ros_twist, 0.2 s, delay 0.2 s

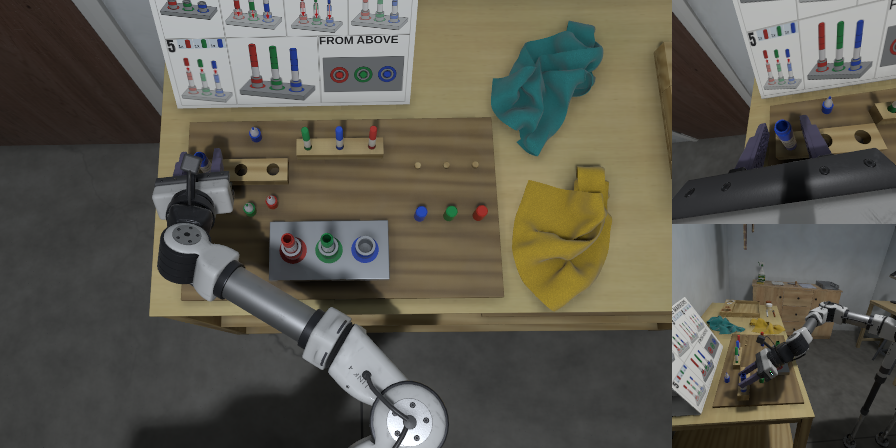R 902 47 87, 81 6 -59, 7 -100 0, 44. Base. Camera 573 -183 1001, 23 1 -97, -3 -100 -2

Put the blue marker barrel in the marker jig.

twist: {linear: {x: 0.000, y: 0.000, z: 0.000}, angular: {x: 0.00, y: 0.00, z: 0.00}}
gripper: {position: 0.000}
cmd_vel: {linear: {x: 0.000, y: 0.000}, angular: {z: 0.00}}
